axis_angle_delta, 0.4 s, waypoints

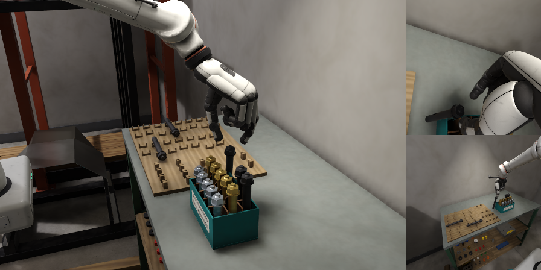R 669 -237 189, -5 1 -100, 82 -57 -5, 23, tips 21 36 176, 21 98 178, 9 62 105, -14 57 94, -31 55 85. Base. Camera 284 -982 553, 35 85 -40, 92 -39 -3

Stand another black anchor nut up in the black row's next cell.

position: 0.0 0.7 -3.3; gripper: 2.3; thumb: 0.0 0.0 0.0; index: 0.0 0.0 0.0; middle: 0.0 0.0 0.0; little: 0.0 0.0 0.0
base: 0.0 0.0 0.0
